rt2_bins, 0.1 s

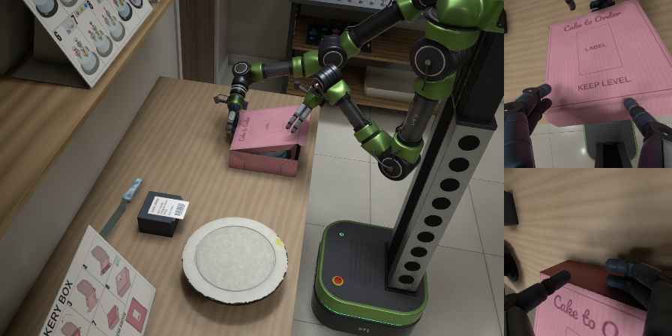R 680 17 75, 8 50 -86, 9 -86 -49, 44, tips 0 -31 130, 12 31 131, -12 30 131. L 431 15 183, 41 10 -91, -21 -95 -21, 106, tips 0 62 146, 12 -60 146, -12 -61 147. Base. Camera 370 1422 1221, 11 -73 -68, -98 -20 5

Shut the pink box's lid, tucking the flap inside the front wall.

0 128 128 128 128 128 128 165 128 128 128 128 128 128 128 128 128 128 127 127 124 134 140 41 128 128 128 128 128 128 128 128 128 128 128 128
